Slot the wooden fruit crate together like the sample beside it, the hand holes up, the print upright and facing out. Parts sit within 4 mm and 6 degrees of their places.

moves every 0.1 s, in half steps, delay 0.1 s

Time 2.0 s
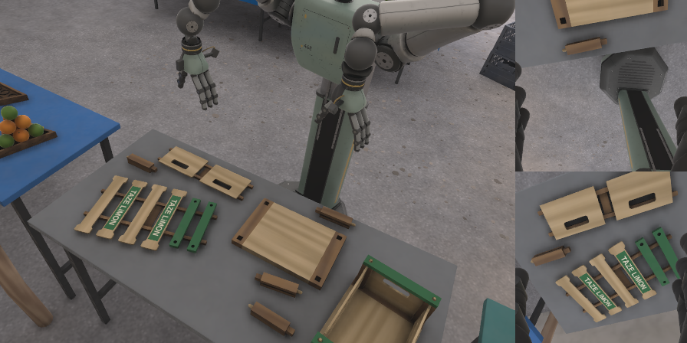C544 R458666510500600500573500431126t500425645i523574647m500574647r477574647e469581584 L568660460500600501427499568126t500576645i523426647m500426647r477426647e641574474

hold
B501501501
B506506508
B515517522
B525529536
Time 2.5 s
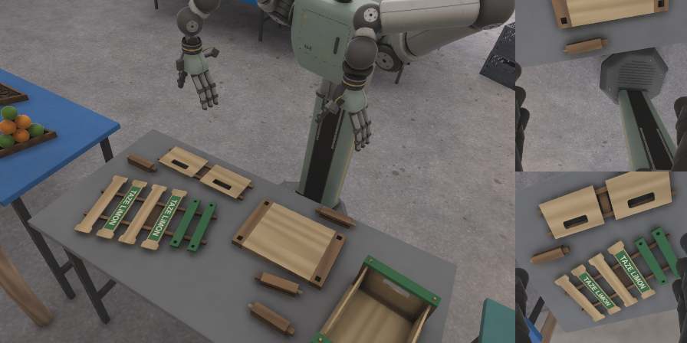C544 R459666509500600500573500432126t500425645i523574647m500574647r477574647e469581582 L569659460500600501427500568126t500576645i523426647m500426647r477426647e642574474

R507500485 B532538546
B535543551
B535543552
B530537546
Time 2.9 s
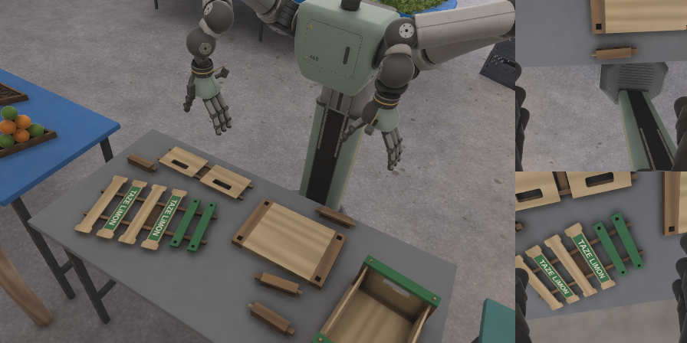C544 R473666472500600500581500442126t500425645i523574647m500574647r477574647e474581546 L589660437500600501418500558126t500576645i523426647m500426647r477426647e659574462

B523528536
B514516521
hold
hold
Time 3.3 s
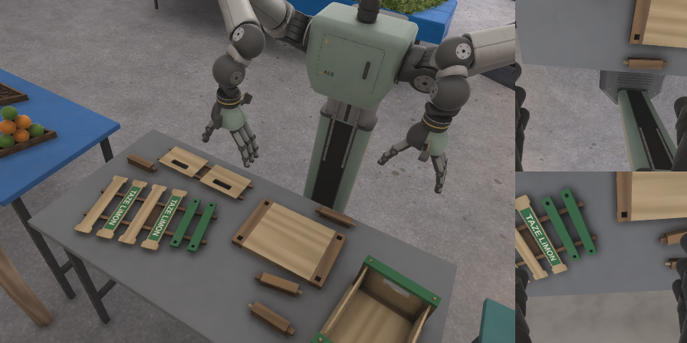C544 R490666443500600500587501451126t500425645i523574647m500574647r477574647e481580519 L609660422499600501412499548126t500576645i523426647m500426647r477426647e675573455

hold
hold
hold
hold
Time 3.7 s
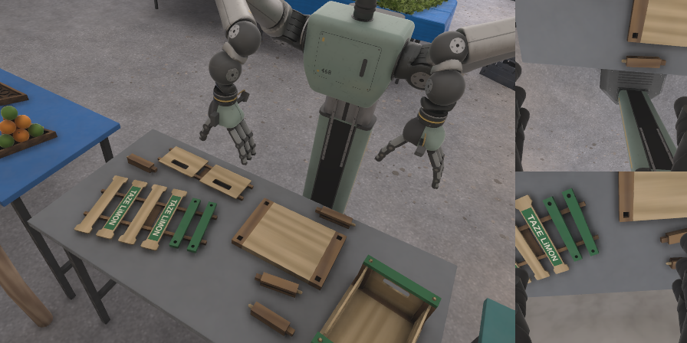C544 R488666445500600500587499451126t500425645i523574647m500574647r477574647e481580519 L607659424500600501413500549126t500576645i523426647m500426647r477426647e674573455

hold
hold
hold
hold
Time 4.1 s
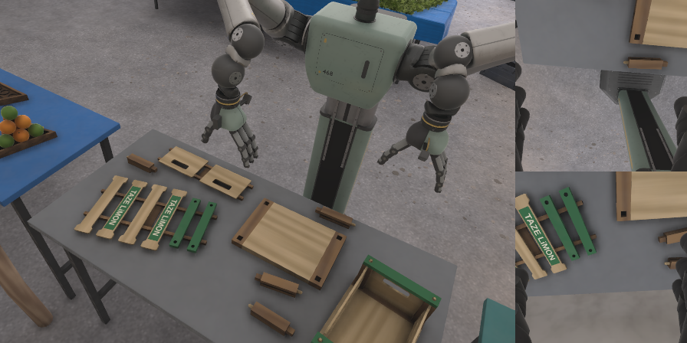C544 R489666444500600500587500451126t500425645i523574647m500574647r477574647e482580519 L608660422500600501412499548126t500576645i523426647m500426647r477426647e675574455

Li500499500r500499500
Li500493497r500493497
Li500486493r500486493
Li500482490r500482490
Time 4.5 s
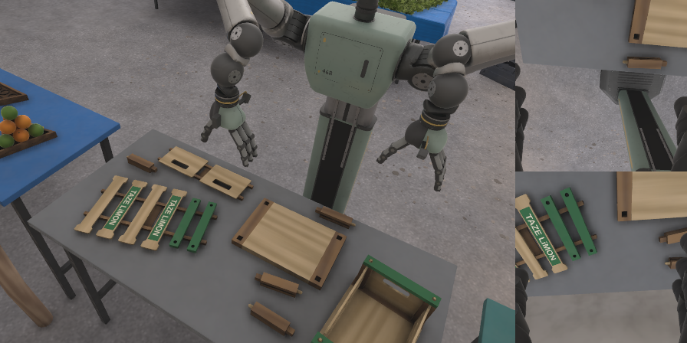C544 R489666444500600500587500451126t500425645i523574647m500574647r477574647e481580519 L608659423500600501412500548126t500576645i523425646m500426647r477425646e675574455

Li500480487r500480487
Li500485490r500485490
Li500491492r500491492
hold
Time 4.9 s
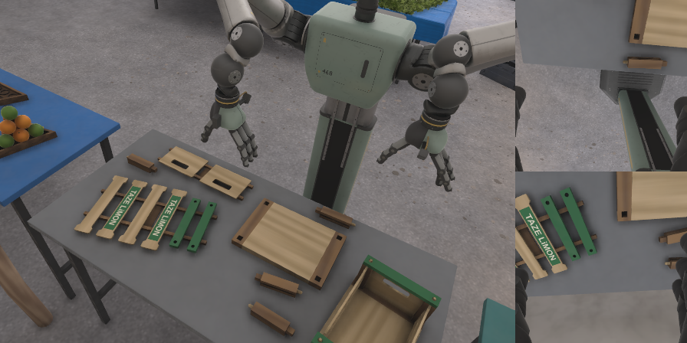C544 R489666444500600500587500451126t500425645i523574647m500574647r477574647e481580519 L608659423500600501412499548126t500576645i523401633m500426647r477401633e675574455

Li500497498r500497498
R491506509500504500500t500502500i500498500m500498500r500497500 L497510501499500506500t500497500i500497497m500503500r500497497
R469524530500512500500t500506500i500494500m500494500r500494500 L494536499498500519500t500494500m500506500
R445542550500520500500t500509500i500491500m500491500r500491500 L490558498498500534500t500491500m500509500
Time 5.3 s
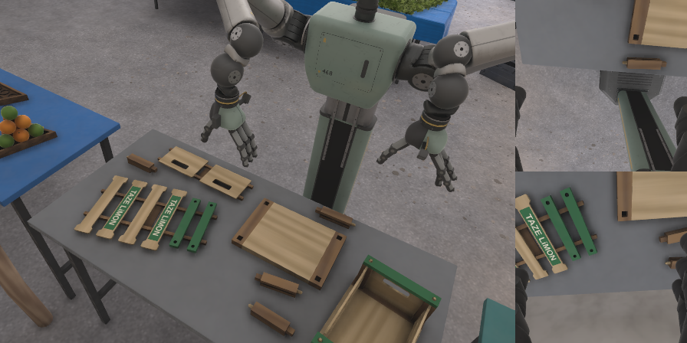C544 R488666444500600500587500450126t500425645i523573647m500573647r477573647e481581519 L608660423498600501412498548126t500575645i523399630m500427647r477399630e676575454

R430554563500530500500t500510500i500490500m500490500r500490500 L488568497497500545500t500490500m500510500
R423560568500536500500t500510500i500490500m500490500r500490500 L486570496497500551500t500490500m500510500
R419564573500542500500t500508500i500490500m500490500r500490500e443538558 L489570495497498556500t500492500m500510500
R419562571500544500500t500506499i500489499m500489499r500490499e453536556 L491566496496498553500t500494500m500511500
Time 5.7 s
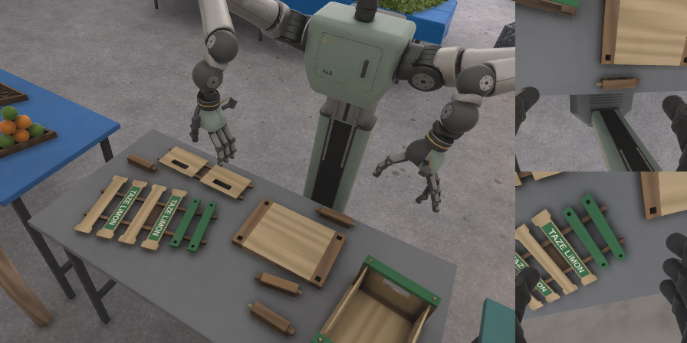C544 R474678456500600500574500433107t500436646i523561647m500561647r477560647e468588529 L604675421468595499417472549106t500563646i523398629m500439647r477398629e695597453

R423558568500544500500t500506499i500489499m500489499r500489499 L487564499497500551500t500494500m500511500
R425556565500544500500t500507499i500489500m500489500r500489500 L487562501496500549500t500494499m500511500e546688558
R419560567500548500500t500508499i500490500m500490500r500489500 L486568498497500551500t500493499m500511500e531666573
R418562570499550502500t500509500i500489500m500489500r500489500 L486574496497498549500t500492499m500511500
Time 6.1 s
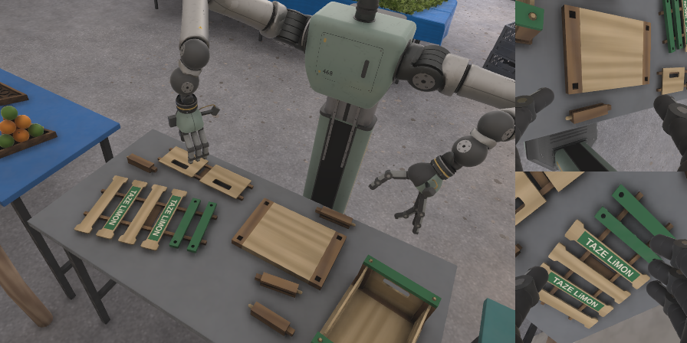C544 R457691471501600500548500412086t500444645i523548646m500548646r477547646e458596542 L600688420434575497434444550086t500556646i523398629m500452647r477398629e711638462

R417564572499552502500t500509500i500495500m500495500r500495500e466562555 L486574496497498545500t500491500m500505500
R417564572500552500500t500510500i500495500m500495500r500495500 L487568499496498538500t500491500m500505500
R418564570500550500500t500510500i500496500m500496500r500496500e478562545 L492540499496498523500t500491500m500504500
R418564570501550503500t500510500e483556543 L497514501t500491500
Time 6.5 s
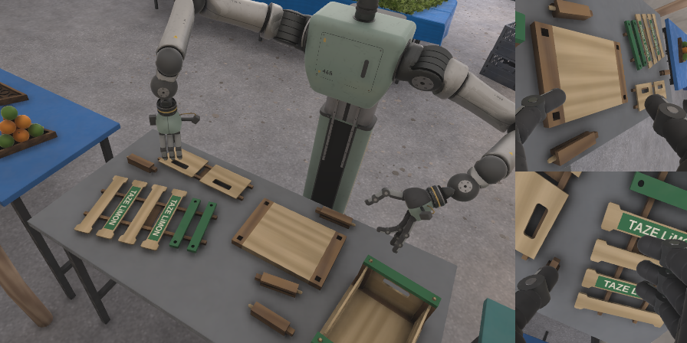C544 R438705486501600500511500401067t500454645i523539646m500539646r477538646e451609555 L596703419413548495456426550068t500547645i523398629m500461647r477398629e713662476

R417564572501548503500t500505500i500495500m500495500r500495500e487552538 Lt500501500
R418560568499544502500t500501500i500499500m500499500r500499500e491548529 Lt500494499i500502502m500513497r500502502
R423558568500540500500t500502500e494546524 Lt500499500i500499500m500501500r500499500
R431554561500532500500e495544515 Lt500495500
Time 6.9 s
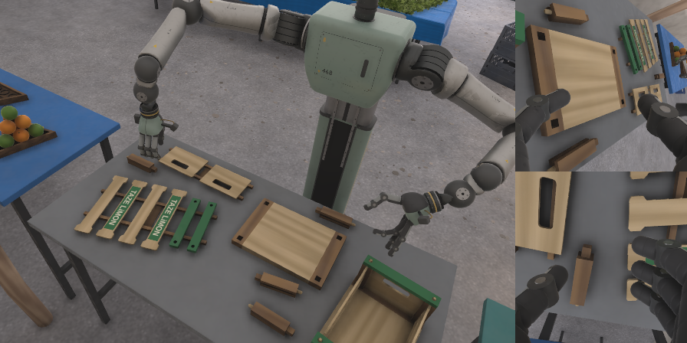C544 R420719501500600500474500403055t500461645i523534646m500534646r477534646e448620563 L596705419411545494458425551057t500542645i523398629m500467646r477398629e712664478

R443548549499524502500
R456546539499520502500 L502498501m500497500
R471542524499512502500
R488534512499506502500e498526495
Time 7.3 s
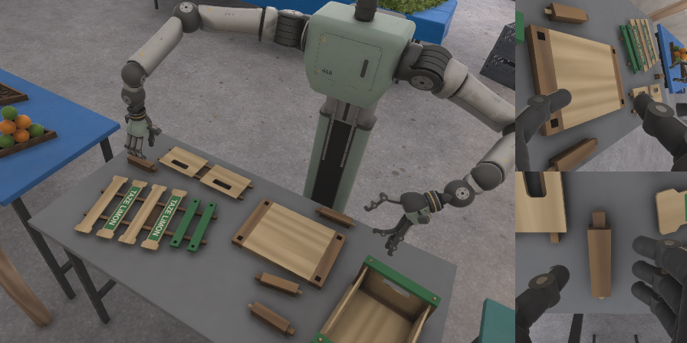C544 R407731512501600500455500411055t500463645i523535646m500535646r477535646e447628566 L596705419411546494458425551054t500538645i523398630m500466647r477398630e712664478

R498518505e499518497
Re499508497
R502498501 Le500500496
Re499502497
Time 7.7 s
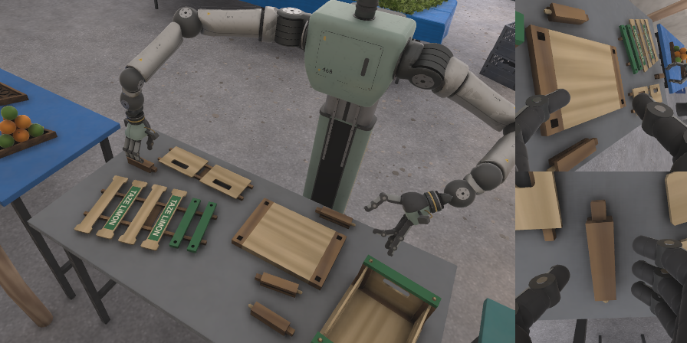C544 R405736514500600500453500412055t500463645i523535646m500535646r477535646e447632565 L596705419411546494458425551055t500537645i523399630m500465647r477399630e712662478

hold
R501494498500500500500
hold
hold
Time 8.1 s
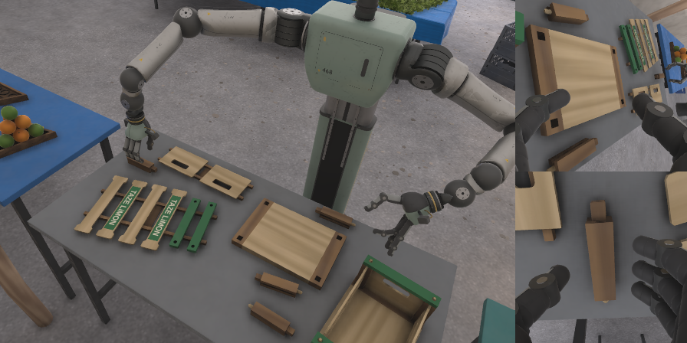C544 R405736514500600500453500412055t500463645i523535646m500535646r477535646e447632565 L596705419411546494458425551055t500537645i523399630m500465647r477399630e712663478

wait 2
L504498502
R504496502 L504496502
hold
L503498503
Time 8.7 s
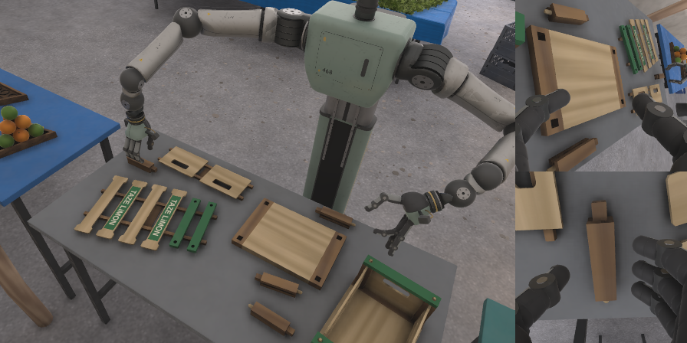C544 R405736514500600500453500412055t500463645i523535646m500535646r477535646e447632565 L596705419411546494458425551055t500537645i523399630m500465647r477399630e713663478

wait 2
Rt500504500i500497500m500497500r500497500
Rt500503500i500499500m500499500r500499500
Rt500512497i500494499m500494499r500494499
Rt500502500i500498500m500498500r500498500
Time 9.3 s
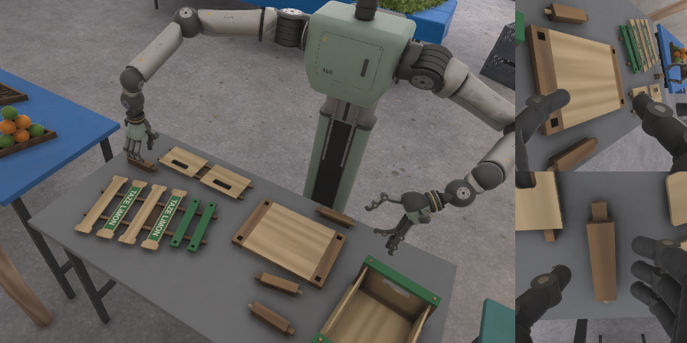C544 R405736514500600500453500412051t500465645i523534646m500534646r477533646e447632565 L596705419411546494458425551055t500537645i523399630m500465647r477399630e713663478

Rt500505499i500497500m500497500r500497500
Rt500498501i500499501m500499501r500500501
R501512503
R499536502
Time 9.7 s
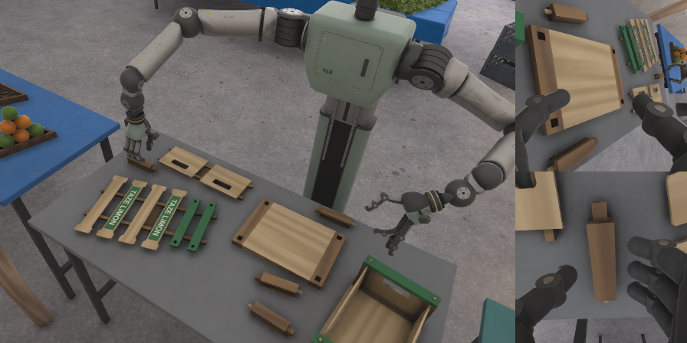C544 R405736514500600500453500412043t500470644i523530646m500530646r477530646e447632565 L596705419411546494458425551055t500537645i523399630m500465647r477399630e713663478

R499552502
R500554500
R500546500
R502536501
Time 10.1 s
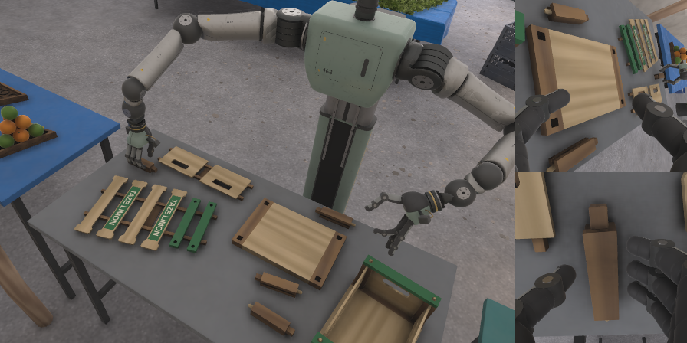C544 R405744514500600500453500412044t500468645i523530647m500530647r477531647e448636562 L596705419411546494458425550055t500537645i523399630m500465647r477399630e713663478

R502524501
R502510501
hold
hold
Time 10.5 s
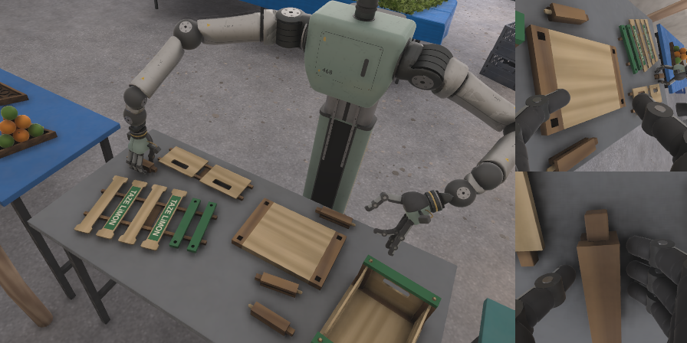C544 R404752514500600500453500412044t500468645i523530647m500530647r477531647e448639559 L596705419411546494458425551055t500537645i523399630m500465647r477399630e713663478

hold
R501498503
R501502503
R502504501
R502504501
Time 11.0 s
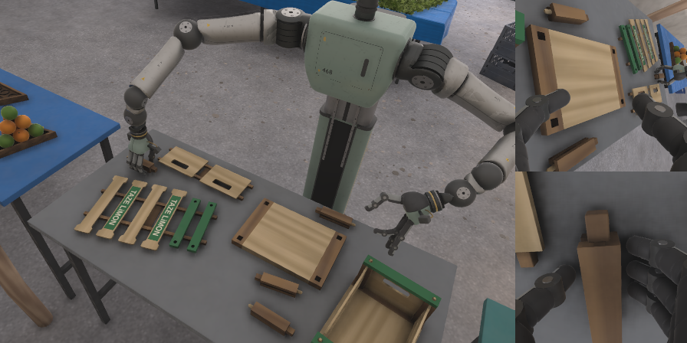C544 R405752514500600500453500412044t500468645i523530647m500530647r477531647e448640560 L596705419411546494458425550055t500537645i523399630m500465647r477399630e713663478

R502502501
R501504503i500501500m500501500
R501504503500502500500
Ri500501500
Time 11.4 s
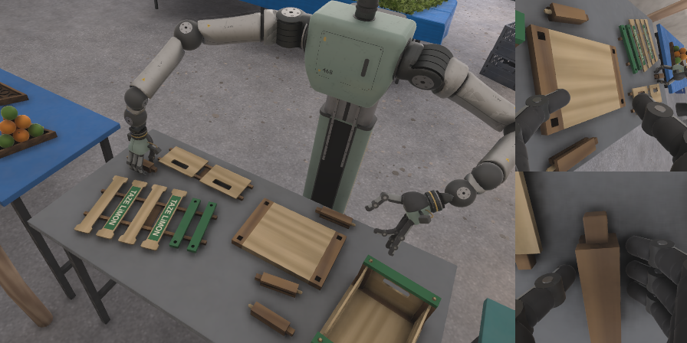C544 R404753513500600500452500412044t500468645i523530647m500530647r477530647e448640559 L596705419411546494458425551055t500537645i523399630m500465647r477399630e713663478

R501504503
Ri500502500
Rm500502500
hold
Rr500501500
Rm500502500
Ri500502500
R502500505t500503500i500497500m500497500r500497500 L492486503508496497500
R502494505t500507500i500493500m500493500r500493500 L476466505525488489500
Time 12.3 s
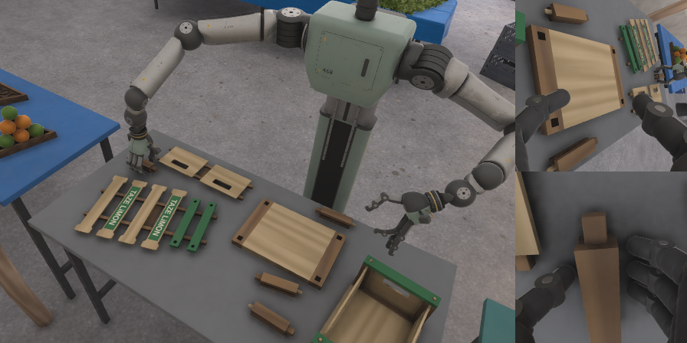C544 R404753513500600500452499412045t500468645i523530646m500531646r477530646e448640559 L596705419411546494458425551055t500537645i523399630m500465647r477399630e713663478

R500490504503498499500t500510500i500490500m500490500r500490500 L464454506534482483500
Rt500511500i500489500m500489500r500489500 L464452506537478482500
R502496501500500500500t500505499i500498500m500498500r500498500 L469456506537476482500e487416431
Rt500515495i500493498m500493498r500493498 L479464504529478485500e487414441
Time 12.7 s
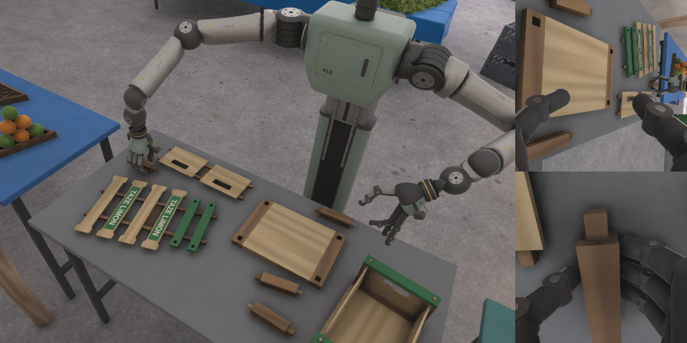C544 R404752514500600501453501412028t500476645i523522646m500522646r477522647e448640559 L589697420417556496445421527055t500537645i523399630m500465647r477399630e711655467

Rt500525489i500488496m500488496r500488496 L488472501521482488500e486458463
Rt500526488i500486495m500486495r500485495 L492478503519484491500e478520475
Rt500526488i500484495m500484495r500484495 L492480503519486493500
R502498501 L489480504519486491500
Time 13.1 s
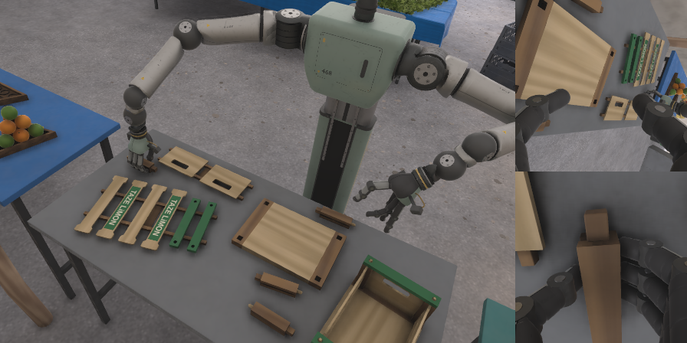C544 R404752514500600501452501412024t500480644i523521646m500521646r477521646e448640560 L585691420424565496435424504055t500537645i523399630m500465647r477399630e707645458

Rr500484494 L483474503521480488500
Rm500485495 L477470503527474484500
L476466505530472483500
L478468505527472484500
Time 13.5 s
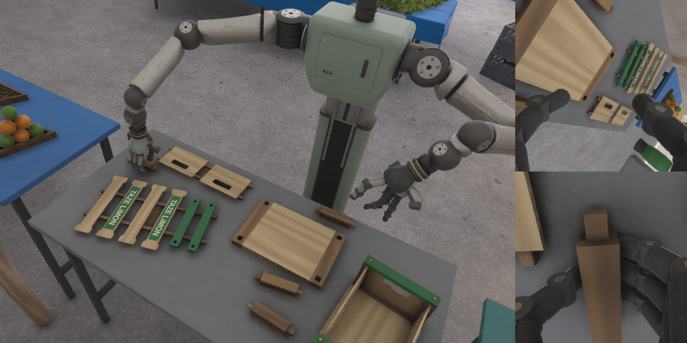C544 R405752514500600501452501412023t500480644i523521646m500520646r477520646e448640560 L582686421431573497429432481055t500537645i523399630m500465647r477399630e697655449

L478470505525472483500e434476442
R504494502 L480470504523472482500e451438447
R504480502 L481468503521470483500e461422456
R503466499497500501500 L480470504520470485500e460418462
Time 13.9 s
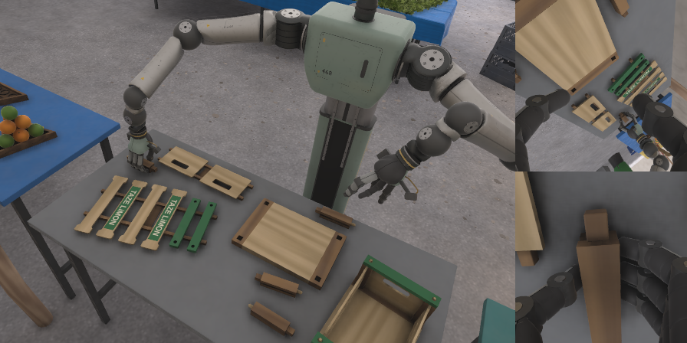C544 R404752514500600501452501412023t500479644i523521646m500520646r477520646e448640560 L576680421442582499428448454055t500537645i523399630m500465647r477399630e683650436

R506456496496498500500 L479470504523468484500e459418468
R528452486492490499500 L479468504522466481500
R552446473487482499500 L476464505522462481500e443404476
R575448461483474499500 L471462506522458479500e438392483
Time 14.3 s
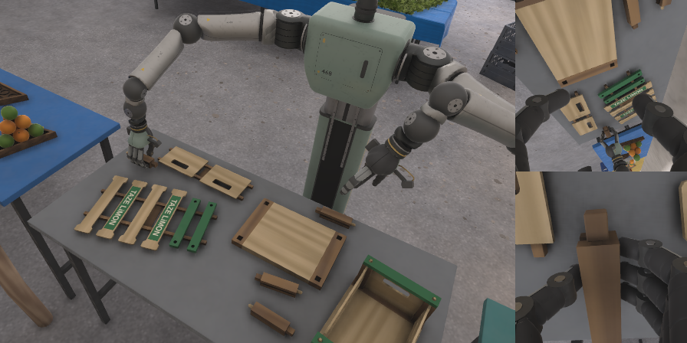C544 R407743512500600497455498411023t500479644i523521646m500520646r477520646e447636566 L572674422454589500436467431055t500537645i523399630m500465647r477399630e674632429

R595452451478468499500 L469458506522454475500e426386489
R605456442473462501500 L467456505520450474500e413388498
R609460439470458504500 L465454504517448473500e407388511
R610460440467456505500 L464452506515448472500e400390523
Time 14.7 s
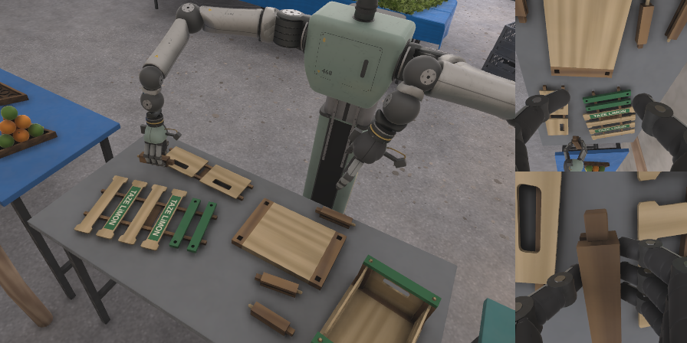C544 R426733501502598482478483404023t500479644i523521646m500520646r477520646e448632578 L565666423471596501460490409055t500537645i523399630m500465647r477399630e659608427

R610460440464454508500 L460448506512446473500e394394535
R610462442462454511500 L457450507510450474500e392406545
R610462440460454515500 L456456509506456476500e390420553
R610462440460454519500 L466478507503468484500e416446545
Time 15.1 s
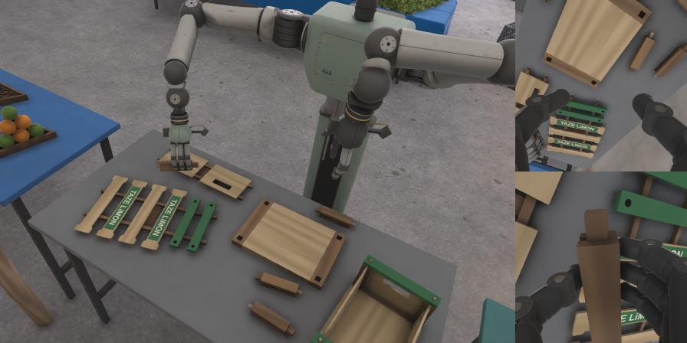C544 R449725487506591458512458410023t500479644i523521646m500520646r477520646e450633588 L557656424492600503499503400055t500537645i523399630m500465647r477399630e637585434

R610462440459454523500 L483510503501482492500e454476523
R610462440458456525500 L497524501e481496507
R609462439456460529500 L504516500
R608464441457462531500
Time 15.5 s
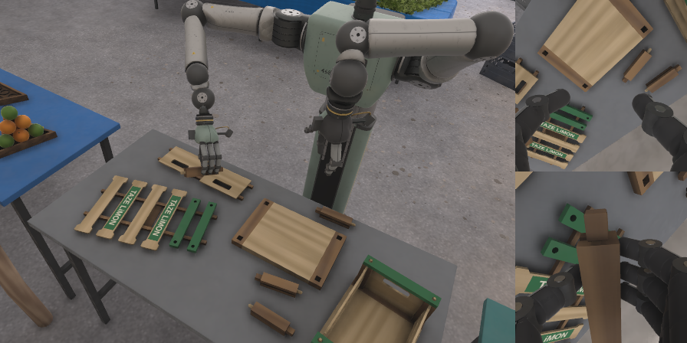C544 R473716474510576436548440436023t500479644i523521646m500520646r477520646e451634589 L552656424500600504516504401055t500537645i523399630m500465647r477399630e626578440

R607464443456466535500e489514451
R608464441455468537500
R609464439456470539500
R609466439458476540500
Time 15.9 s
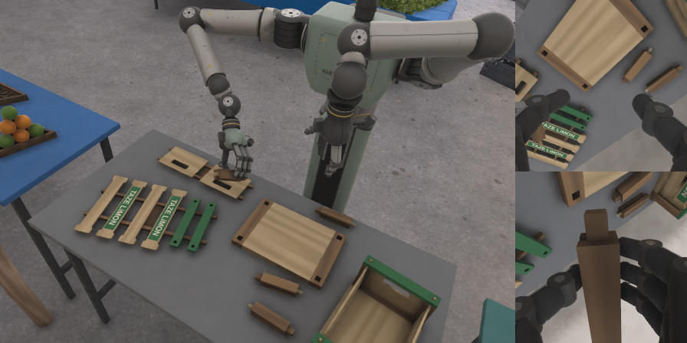C544 R496708460513555417576441473023t500479644i523521646m500520646r477520646e449638580 L552656424499600504515504401055t500537645i523399630m500465647r477399630e626578440

R609466438458480540500
R611466438459482538500e519574377
R609466439461486537500e534578373
R606466440464490536500e548582379
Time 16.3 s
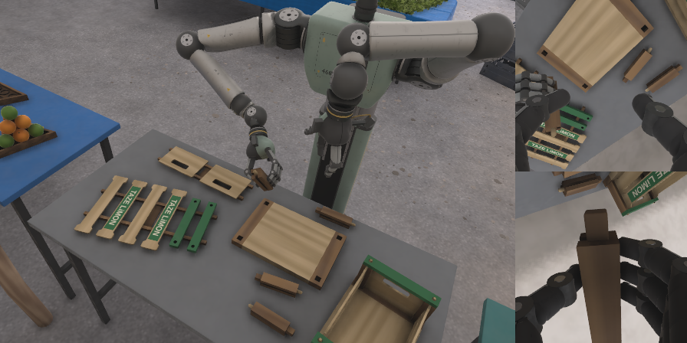C544 R519700446515531406593463502023t500479644i523521646m500520646r477520646e450651557 L552656424499600504515504401055t500537645i523399630m500465647r477399630e626578440

R600466444467492533500e560578391
R590470451472494529500e563564405
R579472457477496522500e560550420
R564478465484498517500e550534437
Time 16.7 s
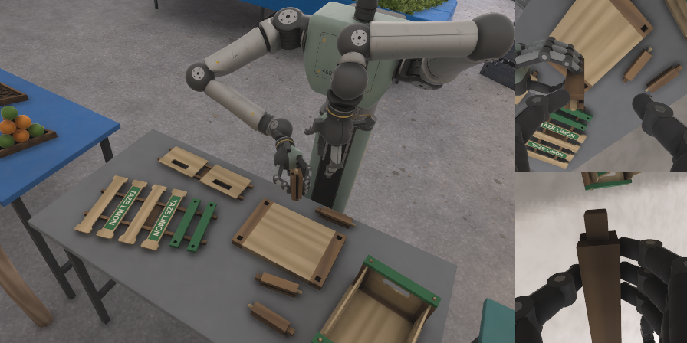C544 R541693434516512402598488514023t500480644i523521646m500520646r477520646e461667533 L552656424499600504515504401055t500537645i523399630m500465647r477399630e626578440

R548482476488500512500t500525489i500484494e540524455
R531488485492500507500e527514470
R515494496
R504498502499500502500
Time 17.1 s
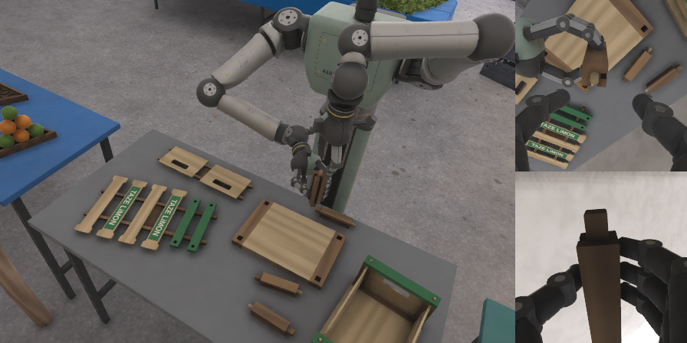C544 R552689428516505401599499516023t500479644i523520646m500520646r477520646e470673523 L552656424499600504515504401055t500537645i523399630m500465647r477399630e626578440

hold
hold
hold
hold
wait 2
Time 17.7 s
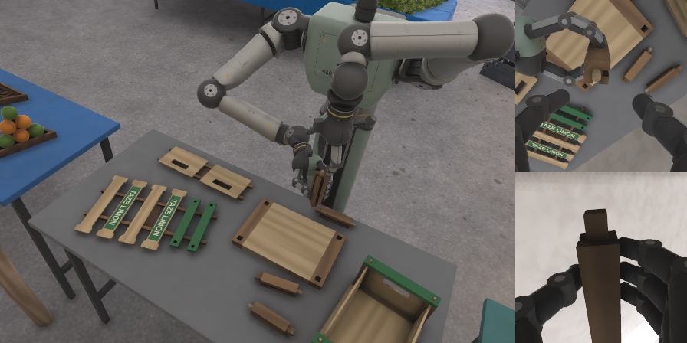C544 R552689427516504401599500516023t500479644i523520646m500520646r477520646e471673522 L552656424499600504515504401055t500537645i523399630m500465647r477399630e626578440

L504530511t500496500i500499499m500503500r500499499e499500497
L508560517501500498500t500493500m500507500e502504496
L509570513t500490500m500510500e499516488
L505564509t500489500m500511500
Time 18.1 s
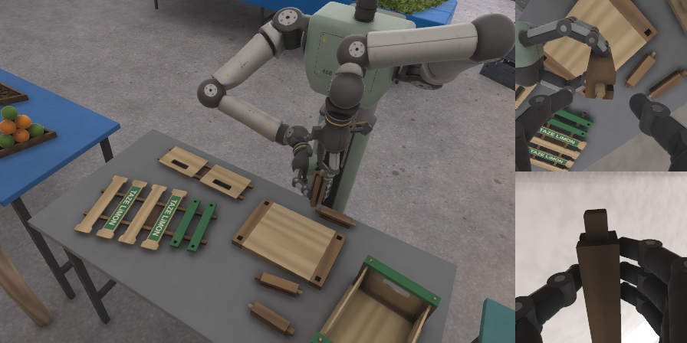C544 R552689428516504401599500516023t500479644i523520646m500520646r477520646e471673522 L553665426500600504515504401046t500533645i523399631m500469647r477399631e626578440

L502554505t500488500m500512500
L501542503t500494500m500505500
L503522503t500492498i500499499m500512497r500499499
Lt500483493i500502501m500526488r500502501
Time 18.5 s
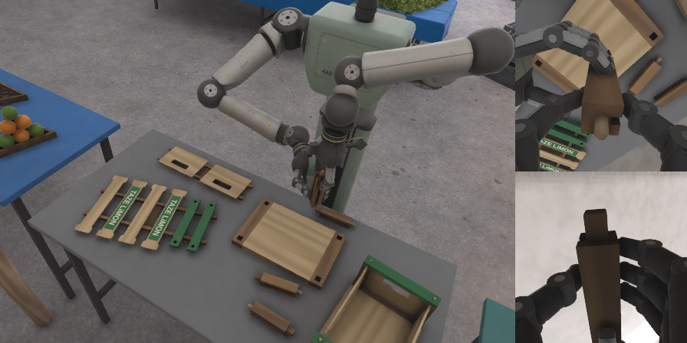C544 R552689427516505401599500516023t500479644i523520646m500520646r477520646e471673522 L553676427500600505515505401027t500523645i523399631m500479647r477399631e626583436

Lt500474488i500505504m500539479r500505504
Lt500473487i500506505m500539478r500506505
Li500505503m500539478r500505503
Li500503502r500503502
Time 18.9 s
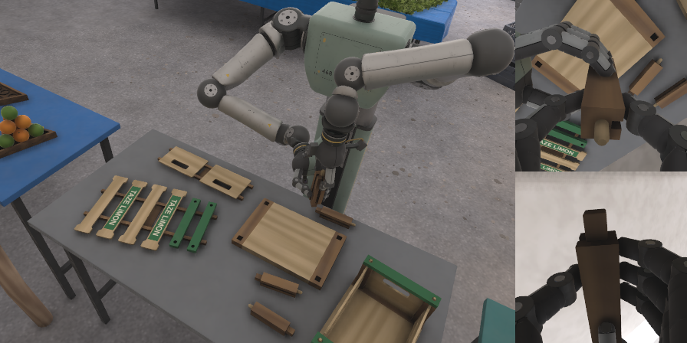C544 R552689428516504401599500516023t500479644i523520646m500520646r477520646e471673522 L553676427500600505515505401023t500521644i523407637m500481646r477407637e626584436

Li500503502r500503502
Li500506504r500506504
hold
hold
R501496503t500513496i500492498m500492498r500492498 L501494503
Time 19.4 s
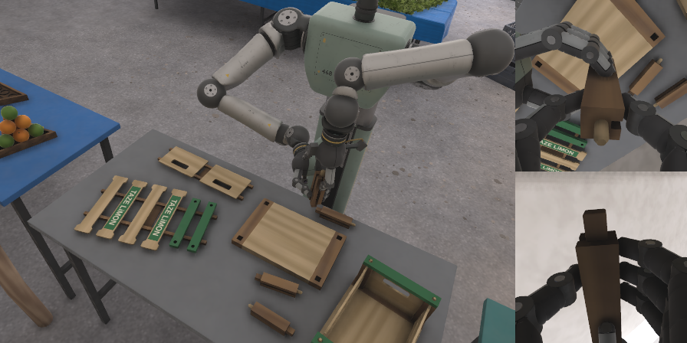C544 R552689427516504401599500516023t500479644i523520646m500520646r477520646e471673522 L553676427500600505515505401022t500521644i523412641m500481646r477412641e626584436

R501492503t500499500i500499500m500499500r500499500 L501492503
Ri500501500m500501500r500501500 L501492503
hold
R501498503t500500499i500501500m500501500r500501500
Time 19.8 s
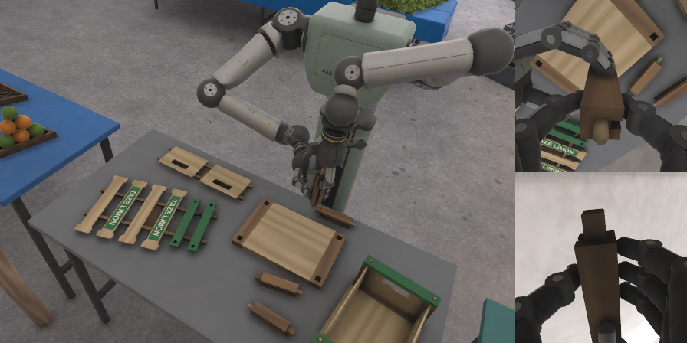C544 R552688428516504401599500516027t500477645i523521646m500521647r477522647e471673522 L553675427500600505515505401022t500521644i523415642m500481646r477415642e626584436

Ri500501500m500501500r500501500
Rt500496500i500505500m500505500r500505500
R500498509t500491500i500508500m500509500r500509500
R494500537502498501500t500488500i500511500m500511500r500511500
R483504567503498503500i500509500
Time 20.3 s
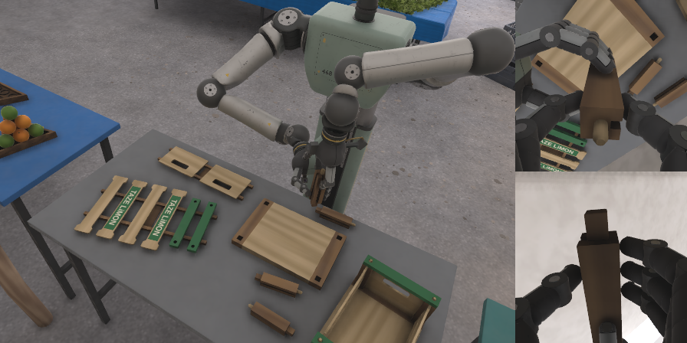C544 R552688428516504401599500516035t500473644i523526647m500526647r477527647e470673523 L553675427500600505515505401022t500521644i523415642m500481646r477415642e626584436

R453510569510498518500m500505500e452470557
R426516552518496532500t500497501e432422563 L503502503500502500500
R409522527526492545500e424380566 L519528506500510500500
R405526507529490548500e434362564 L539558511498518499500
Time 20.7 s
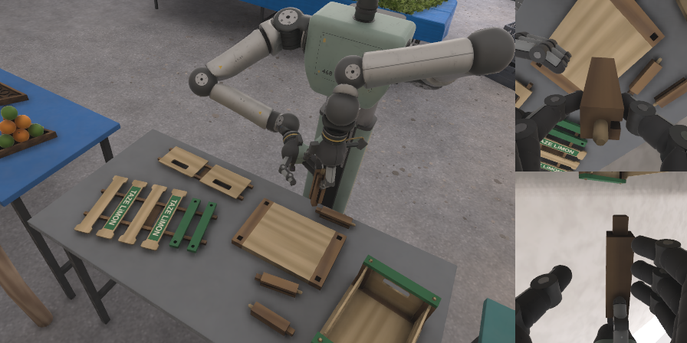C544 R542691441517514402598511518052t500464644i523534646m500534647r477534647e460666535 L553675427500600505514505401022t500521644i523415642m500481646r477415642e626584436

R405526496531486549500e452364557 L555576514497528501500
R408524495533484548500e470376541 L562580517497538503500
R409526498533482548500e485398528 L568584520497544503500
R408528500532480545500e494420517 L567586522497546501500e520518489
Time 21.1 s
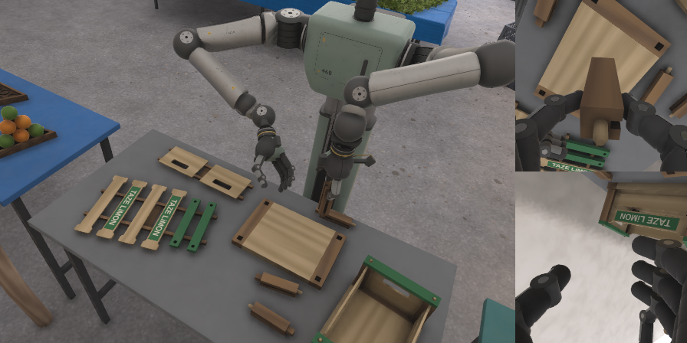C544 R524696441516537409588537530053t500464645i523535646m500535647r477535647e449638547 L562688429501600504498504400022t500521644i523415642m500481646r477415642e634589432

R415524499528480535500e500440509 L562580519497544501500e533550475
R426522499523484526500 L554574516496538500500e537568471
R444518499517488521500e501486503 L549566513497530501500e529556480
R459514499511490514500e498504504 L541556512497522501500e527550484
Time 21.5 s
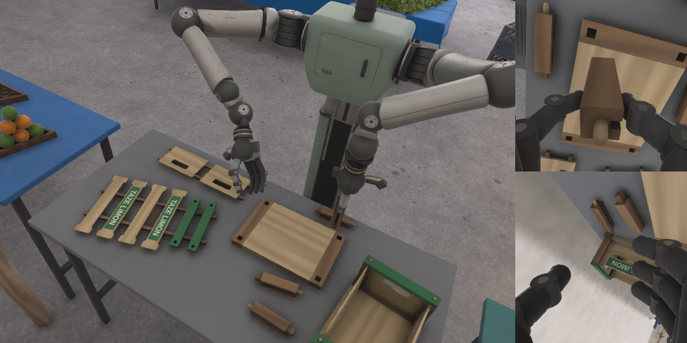C544 R502703441513561422568552552054t500464645i523535646m500535647r477535647e449625551 L577709434500600501462501408022t500521644i523415642m500481646r477415642e642599427

R478508501506494507500e499508502 L528546511498514499500e516548485
L515536507498508499500e502534490
L507522503e498516495
L504506502500500500500
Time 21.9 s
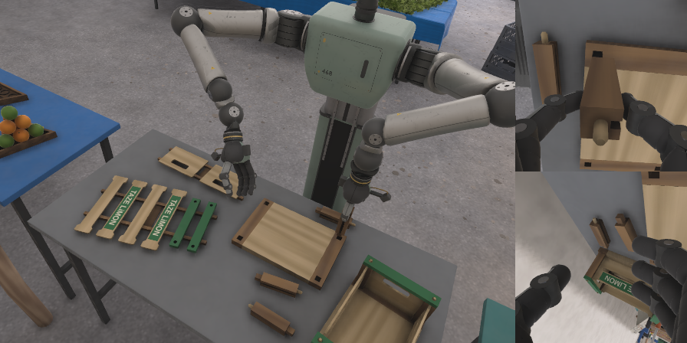C544 R496705440513566426561553558054t500464645i523535646m500535647r477535647e448626553 L583719435500600500450500413022t500521644i523415642m500481646r477415642e645608424

hold
R501498503
hold
L503502503
R502498501 L503506503500502500500
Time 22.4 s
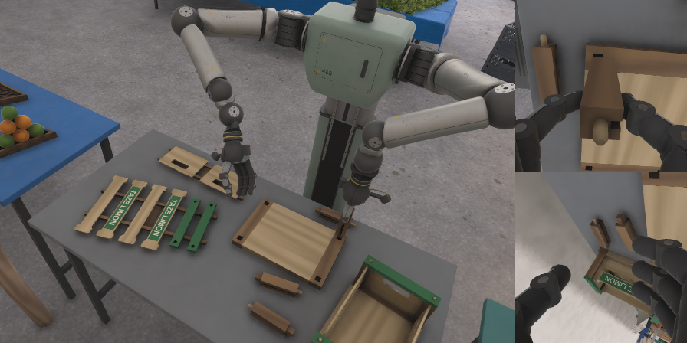C544 R496705440513566426561553558054t500464645i523535646m500535647r477535647e448626553 L583720435500600500450500413022t500521644i523415642m500481646r477415642e645609424

L505508504503504499500
L505508504
L505508504500502500500
L503506503500502500500
